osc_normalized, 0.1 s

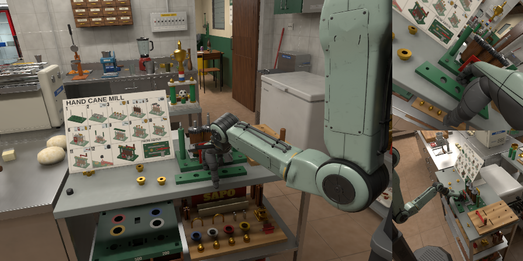R 471 -65 -3, 0 -1 -100, 85 -52 0, 100, tips 19 -4 149, 31 116 150, 8 115 150, -13 48 80. Camera -122 492 515, 71 -59 -39, -66 -75 -5

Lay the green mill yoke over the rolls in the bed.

[0.000, 0.000, 0.000, 0.000, 0.000, 0.000, -0.76, 0.000, 0.000, 0.000, 0.000, 0.000, 0.000, 0.000, 0.000, 0.000, 0.000, 0.000, 0.000]
